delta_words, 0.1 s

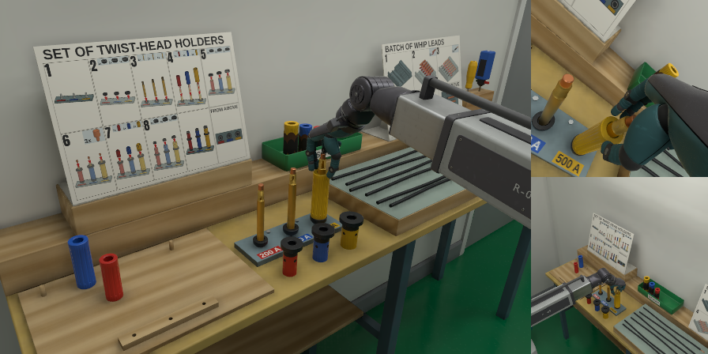R 136 414 930, 0 100 2, -59 -1 81, 37, tips 15 19 122, 24 71 123, 6 71 123, -8 29 65, -18 31 56. Base. Camera 572, 1 43 90, 100 -1 0

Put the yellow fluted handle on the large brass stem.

R left 5 up 29 near 3 tipaway 0 open 16t500493500i500511500m500510500r500501505l501500508 B500500500
